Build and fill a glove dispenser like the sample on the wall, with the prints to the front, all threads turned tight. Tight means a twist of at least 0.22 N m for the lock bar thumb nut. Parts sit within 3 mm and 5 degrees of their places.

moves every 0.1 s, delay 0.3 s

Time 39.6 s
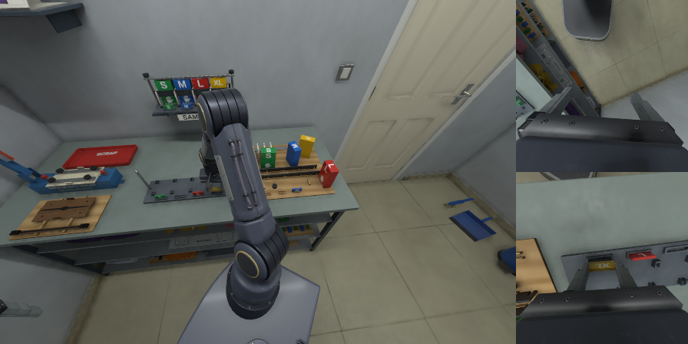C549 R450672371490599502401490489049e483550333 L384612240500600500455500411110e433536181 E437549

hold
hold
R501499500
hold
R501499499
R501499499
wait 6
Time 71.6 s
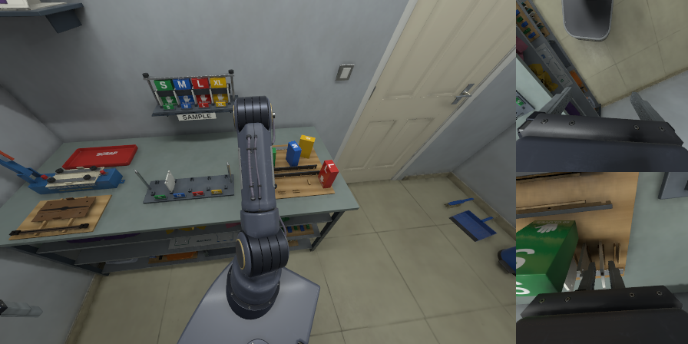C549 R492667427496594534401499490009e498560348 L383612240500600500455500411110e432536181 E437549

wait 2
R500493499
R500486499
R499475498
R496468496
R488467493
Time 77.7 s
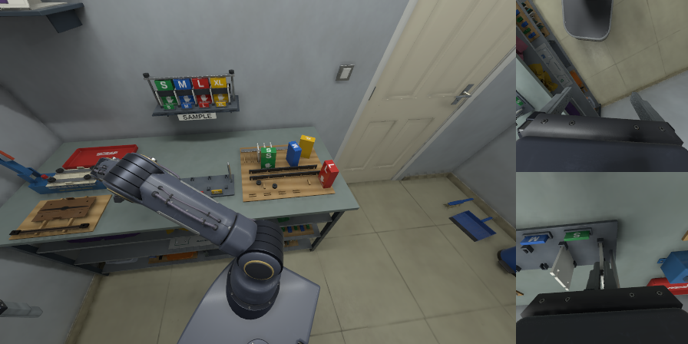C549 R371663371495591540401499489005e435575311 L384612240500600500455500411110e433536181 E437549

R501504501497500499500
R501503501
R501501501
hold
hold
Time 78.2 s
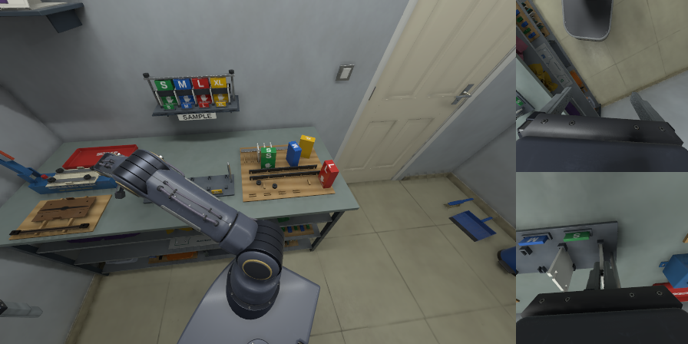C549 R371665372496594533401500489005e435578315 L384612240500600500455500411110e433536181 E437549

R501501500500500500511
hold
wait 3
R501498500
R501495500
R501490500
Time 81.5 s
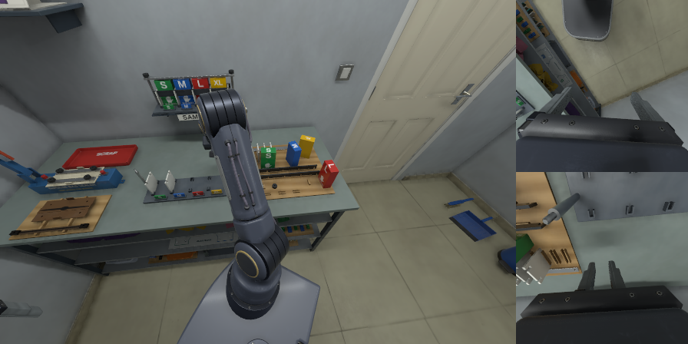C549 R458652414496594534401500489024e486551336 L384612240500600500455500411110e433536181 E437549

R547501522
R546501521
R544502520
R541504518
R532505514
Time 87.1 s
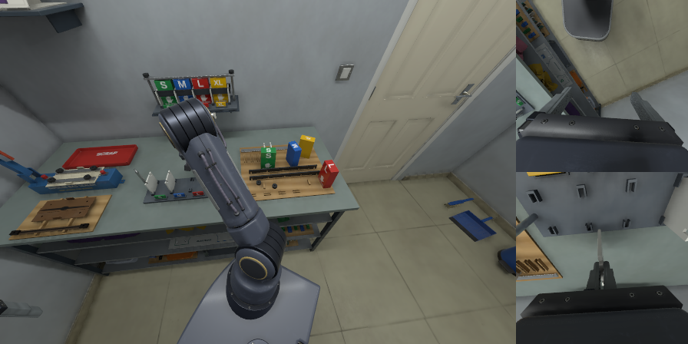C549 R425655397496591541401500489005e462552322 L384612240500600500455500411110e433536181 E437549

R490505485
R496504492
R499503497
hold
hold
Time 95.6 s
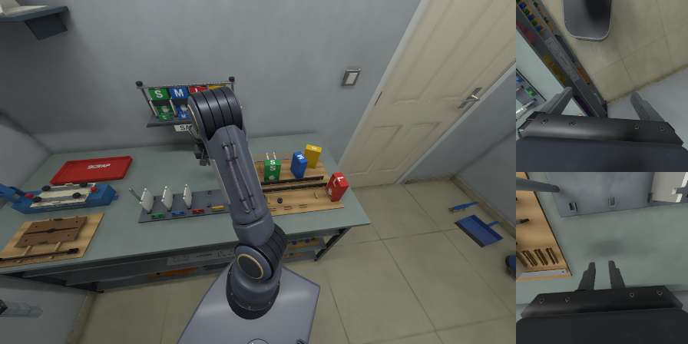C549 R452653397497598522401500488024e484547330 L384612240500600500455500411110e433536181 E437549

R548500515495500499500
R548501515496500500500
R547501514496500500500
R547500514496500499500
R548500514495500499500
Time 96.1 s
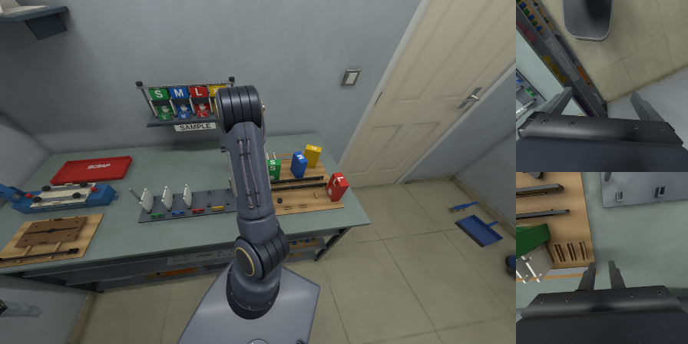C549 R478653405498599512401500488024e494550336 L384612240500600500455500411110e432536181 E437549

R547501514495500499500
R544501513496500499500
R537503511497500499500
R530504508498500499500
R518504505499500500500
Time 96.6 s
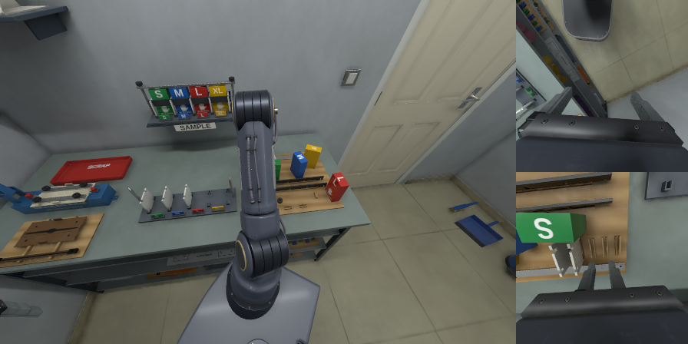C549 R503654413499600503401500488024e501556345 L383612240500600500455500411110e432536181 E437549

R508503502
R503501500
hold
hold
hold
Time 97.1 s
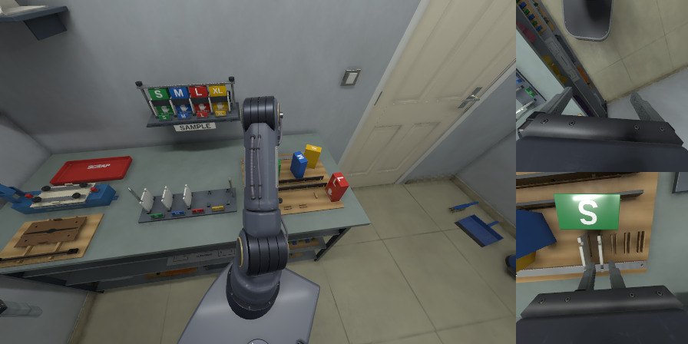C549 R514657417499600500401500488024e503561349 L383612240500600500455500411110e432536181 E437549

hold
hold
R499499498
hold
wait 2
R501502499
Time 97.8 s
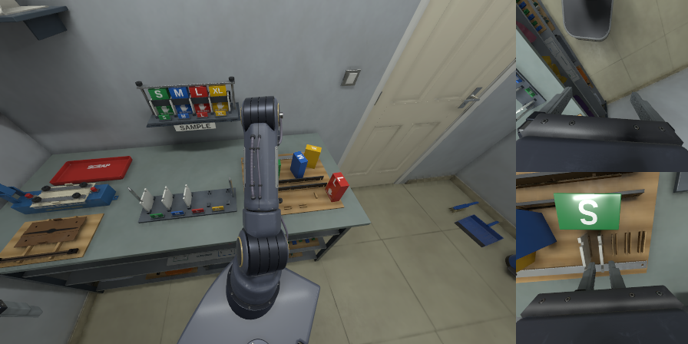C549 R514657417500600500401500488024e503561349 L383612240500600500455500411110e432536181 E437549

R500505499
R500511498499500499500
R500516498
R500517499
R500514499500500500476
R500510498
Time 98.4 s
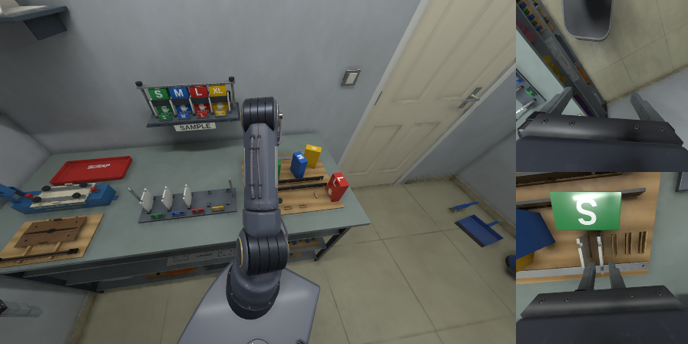C549 R514661417501600499401500488024e502563351 L383612240500600500455500411110e432536181 E437549

R501505499
hold
hold
hold
hold
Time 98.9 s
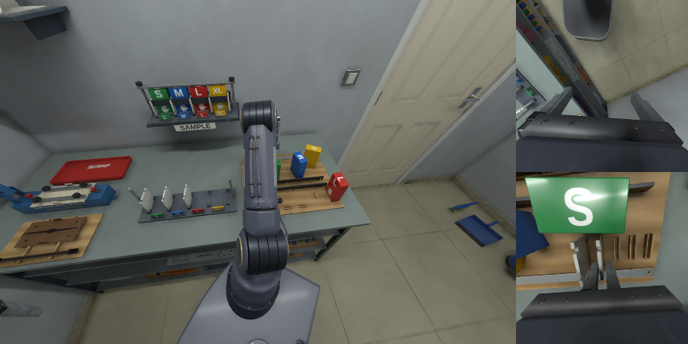C549 R514667417501600499401501488005e502565352 L383612240500600500455500411110e432536181 E437549

hold
R500494498
R499487498
R498477499
R494470500
R486470500
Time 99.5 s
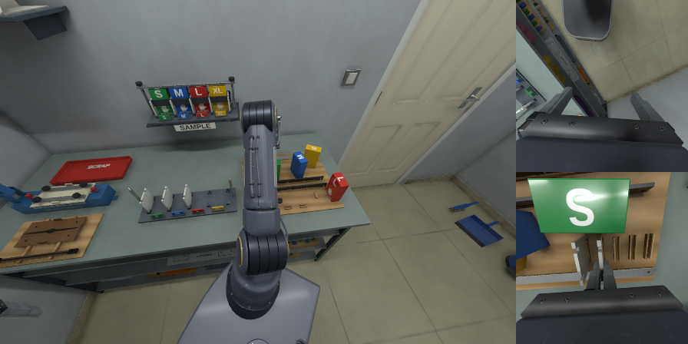C549 R514664417501600499401501488005e502564351 L383612239500600500455500411110e432536181 E437549

R476476501501500500500
R464486501
R456495500501500501500
R450500498501500501500
R450501495502500500500
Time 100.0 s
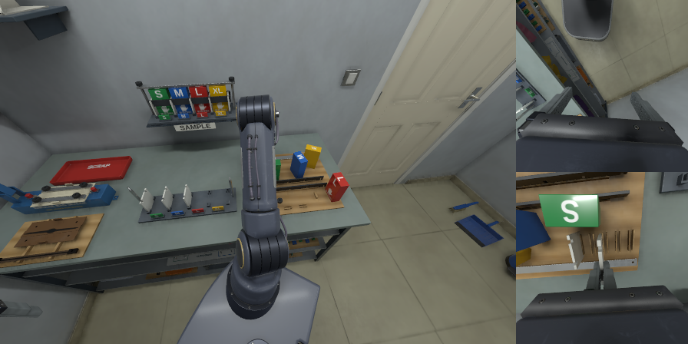C549 R503652418501600500401501488005e499559347 L383612240500600500455500411110e432536181 E437549

R452501490
R453501485501500501500
R454501480502499501500
R457501476
R460501471501500501500
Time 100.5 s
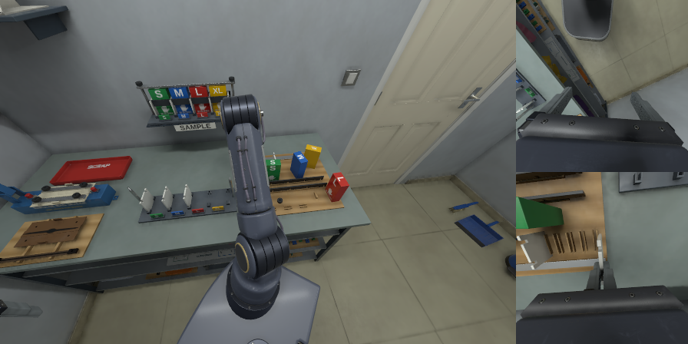C549 R476653414500600502401500488005e489558344 L384612240500600500455500411110e432536181 E437549

R463501467501500501500
R468501462501500500500
R472501459501500500500
R475501456501500501500
R479501455501500501500
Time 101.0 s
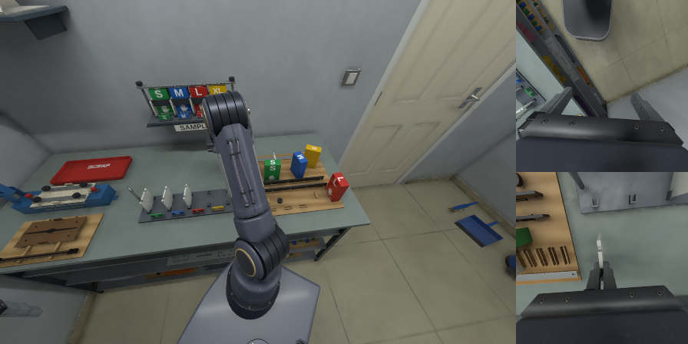C549 R454654398500600505401500487005e482552336 L384612240500600500455500411110e433536181 E437549

R483501453501500500500
R486502453501500500500
R490504461
R493505471
R496505481500500500500
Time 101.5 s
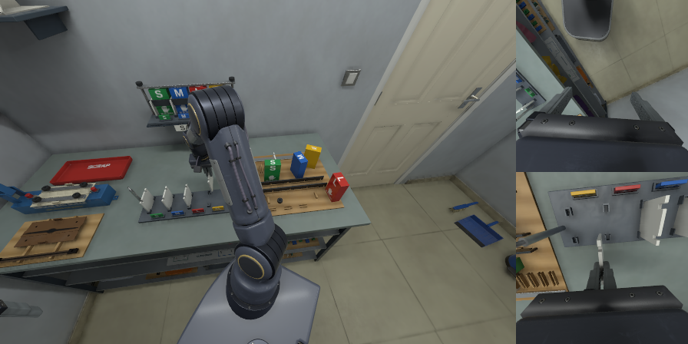C549 R443656374499600508401500487005e481544324 L384612240500600500455500411110e433536181 E437549

R499504490
hold
R501500499
hold
hold
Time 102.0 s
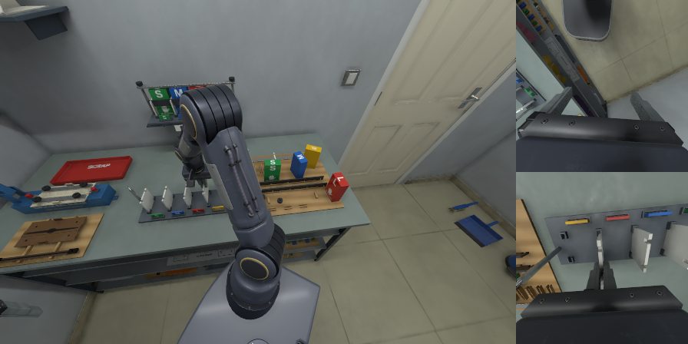C549 R441658365499600508401500487005e480543321 L384612240500600500455500411110e433536181 E437549

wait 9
R502500499
R504501499
R503504500
R501507500
R500508499
R501506498
R501503497
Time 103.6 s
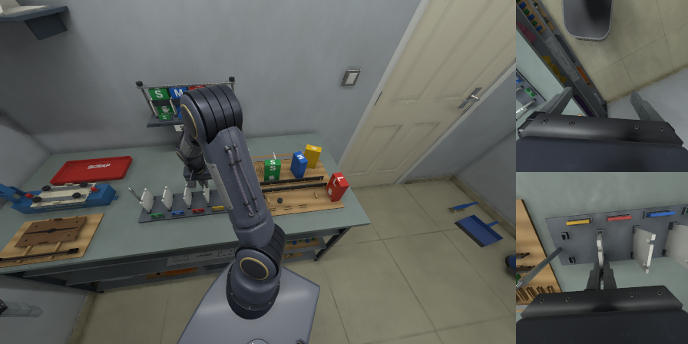C549 R442660365499600508401500487005e479544322 L384612240500600500455500411110e433536181 E437549

R501501496
R501501497499500499500
R501501500497500499500
R501503502495500499500
R500504502494500500500
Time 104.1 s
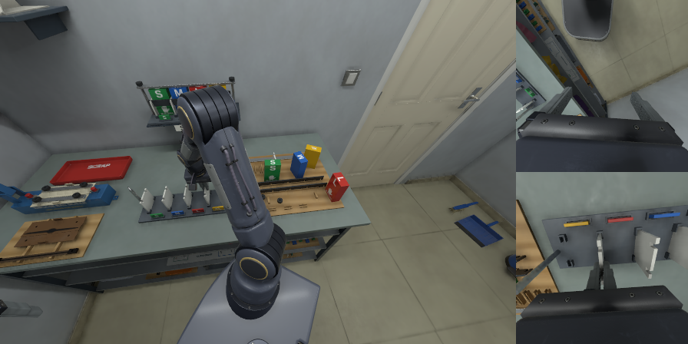C549 R442662364499600508401500487005e478545323 L384612240500600500455500411110e433536181 E437549

R500505502496500500500
R500504502498500500500
R501503501
hold
R501501500500500500500
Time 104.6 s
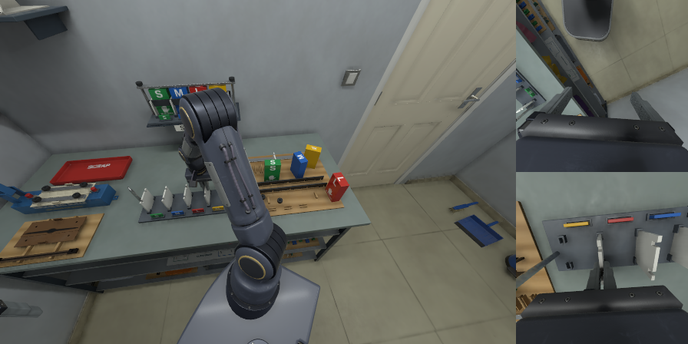C549 R442665365500600500401500487005e476548327 L384612240500600500455500411110e433536181 E437549

hold
hold
R501501499501500500511
hold
hold
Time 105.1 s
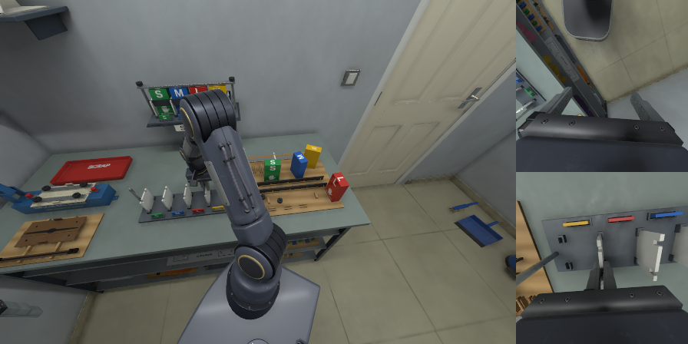C549 R442665366500600499401500487005e476548328 L384612240500600500455500411110e433536181 E437549

hold
hold
R500499500500500500500
R500497500
R501493499
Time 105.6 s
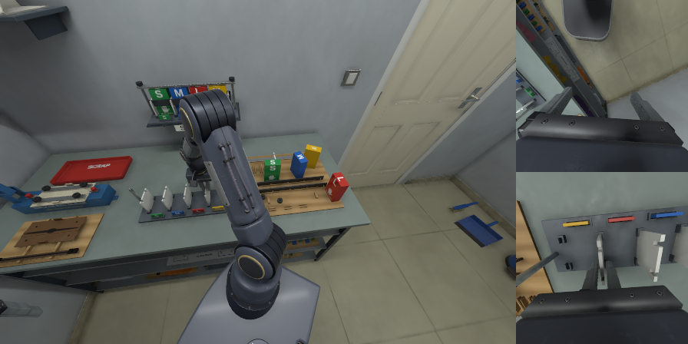C549 R442666366500600499401500487016e476548327 L384612240500600500455500411110e433536181 E437549

R501487499
R503478502
R506472506501500500508
R513473513
R520478520501500500500
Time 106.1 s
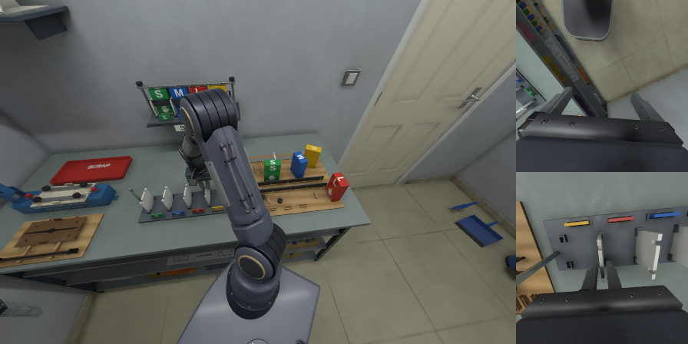C549 R442662366500600499401500487016e479546326 L384612240500600500455500411110e433536181 E437549

R528488529502500500500
R534496534503500500500
R538500535503500501500
R540500533503500501500
R543500531503500500500
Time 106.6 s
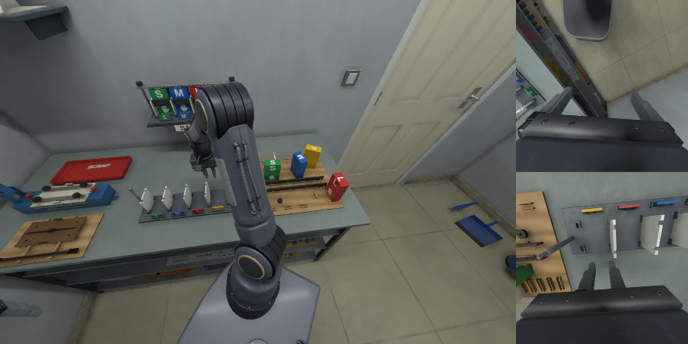C549 R452651377500600502401501487024e487544326 L384612240500600500455500411110e433536181 E437549

R544501528503500500500
R545501526503500500500
R547500524504500500500
R548500521504501501500
R549500517503501501500
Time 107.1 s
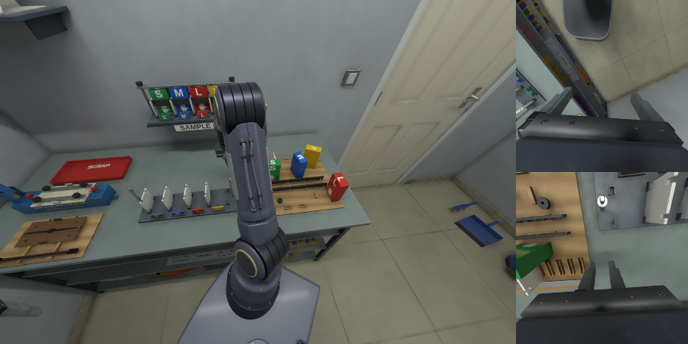C549 R474652394499600507401500487024e494546331 L384612240500600500455500411110e432536181 E437549

R550500515503500500500
R550501512503500500500
R550502509503500500500
R549503507503500500500
R541505504503500500500
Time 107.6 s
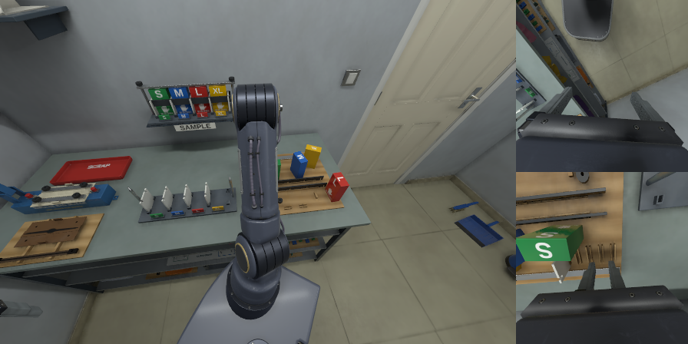C549 R501652405498599513401500488024e502548335 L383612240500600500455500411110e432536181 E437549

R533506502
R519505500501500500500
R510504499
R504502499
hold
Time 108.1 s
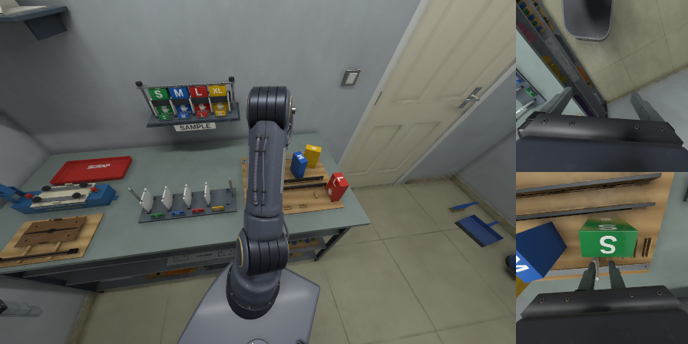C549 R523655408498599517401500488024e508550338 L383612240500600500455500411110e432536181 E437549

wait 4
R500499498
hold
hold
R501499498
hold
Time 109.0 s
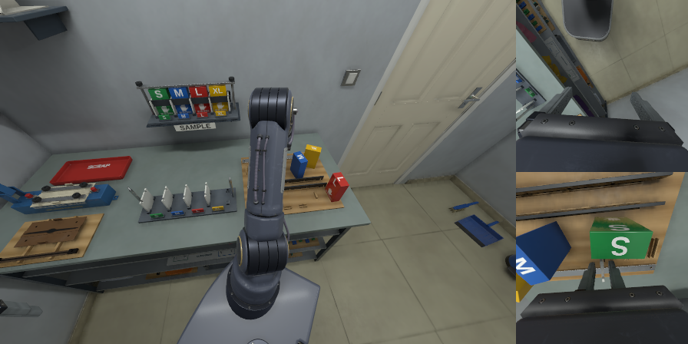C549 R524657408498599517401500488024e509551339 L383612240500600500455500411110e432536181 E437549

hold
R501502499
R501506499
R501511499
R501515498
R502516499
R502516499501500500476
R501511499
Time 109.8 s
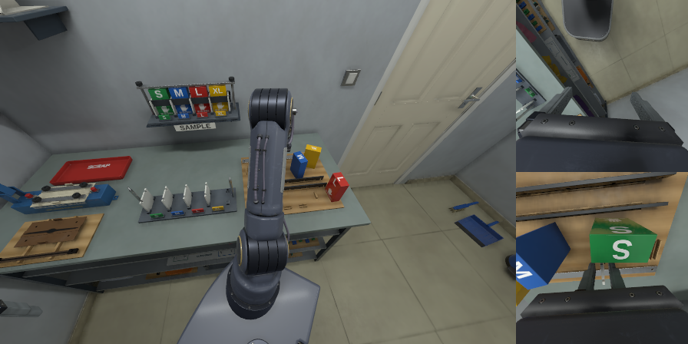C549 R524660408498599517401500488024e509553341 L383612240500600500455500411110e432536181 E437549

R500505498
hold
hold
R501499499
hold
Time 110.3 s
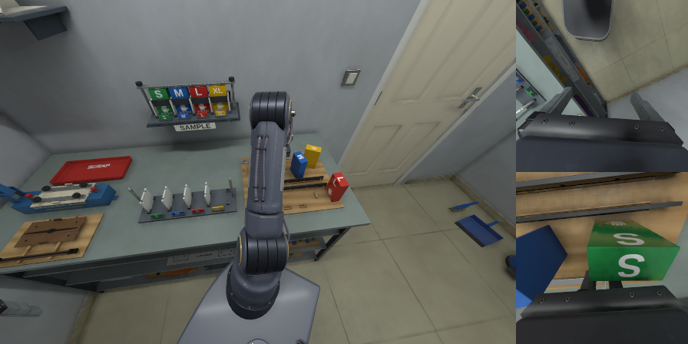C549 R525667408498598518401500488005e509555343 L383612240500600500455500411110e432536181 E437549

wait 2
R501493499
R500485499
R498475499
R494467498
R485464498
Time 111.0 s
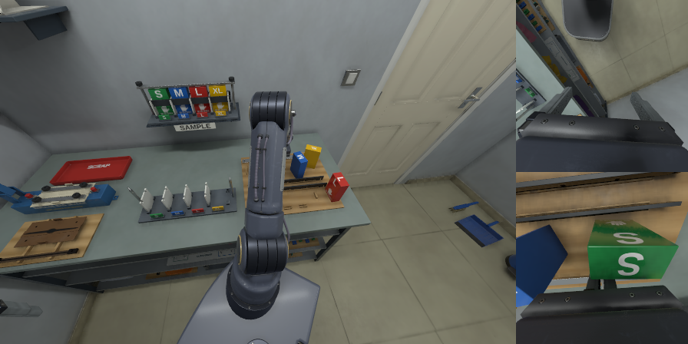C549 R525664408498598518401500488005e509554342 L383612240500600500455500411110e432536181 E437549

R475467498
R463472498501500501500
R455478496
R453481492501500500500
R453481488502500500500
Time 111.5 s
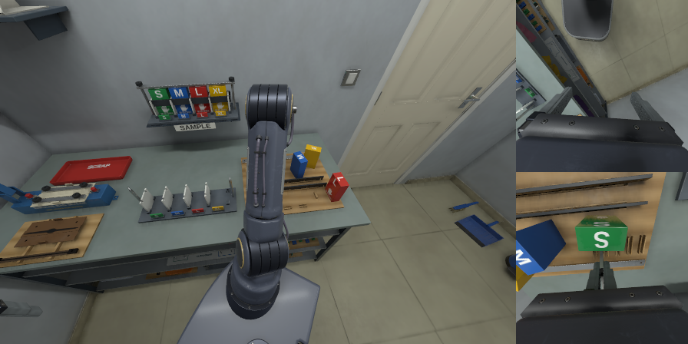C549 R513647408498598518401500488005e507546332 L383612240500600500455500411110e432536181 E437549

R454480483
R456480478501499501500
R459480472501500501500
R463479468502500500500
R468479464502500500500
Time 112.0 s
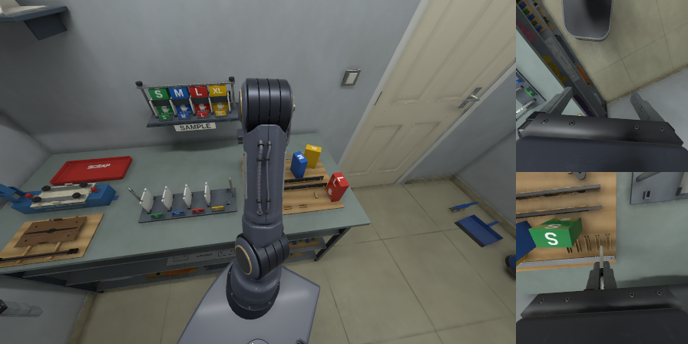C549 R488637401497598521401500487005e505540323 L383612240500600500455500411110e432536181 E437549

R473481460
R478483457501500501500
R482487456
R486497458501500500500
R490511463
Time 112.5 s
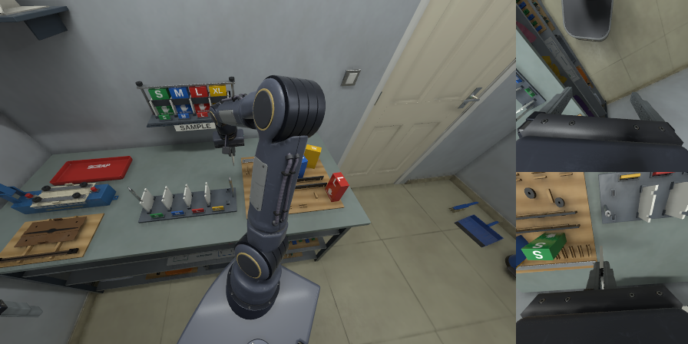C549 R471627381497597524401500487005e516536311 L384612240500600500455500411110e432536181 E437549

R493527471
R496540477500500501500
R498547483
R499548486
R500543489
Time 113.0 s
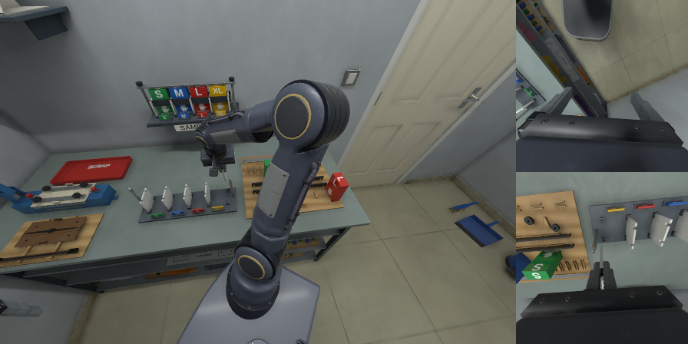C549 R465636363497597525401500487005e519536309 L383612240500600500455500411110e432536181 E437549

R501534492
R501524494
R501513497
R501505499
hold
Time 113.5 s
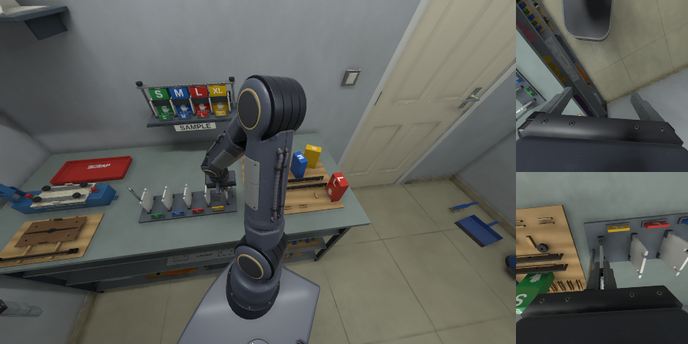C549 R465658358497597525401500487005e505537317 L383612240500600500455500411110e432536181 E437549

R501499499501500500500
hold
hold
hold
R500499500
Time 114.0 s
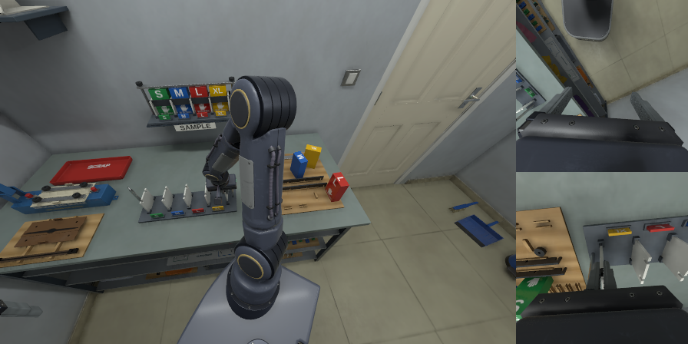C549 R465659358497597526401500487005e503538318 L383612240500600500455500411110e432536181 E437549

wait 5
R501503499
R501508499
R501508500
R501506499
R501503497
R502501496
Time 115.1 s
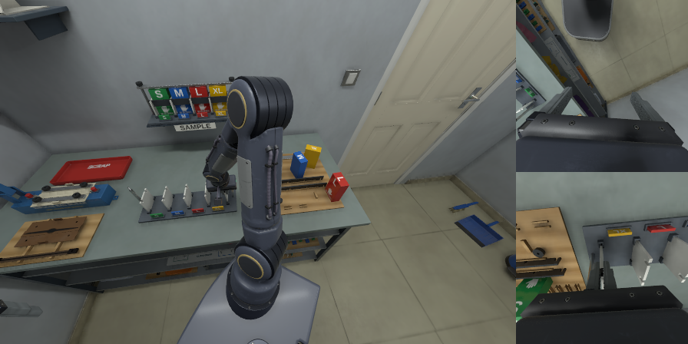C549 R465662358497597526401500487005e500538319 L383612240500600500455500411110e432536181 E437549

R501500497499500500500
R500500500497500500500
R500502501495500499500
R501503502495500499500
R501504502496500500500
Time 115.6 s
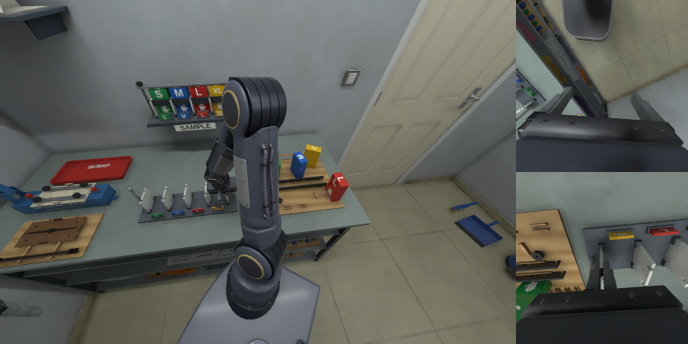C549 R465663357497597525401500487005e500539320 L383612240500600500455500411110e432536181 E437549

R501503502497500500500
R500502501
R500501500
hold
hold
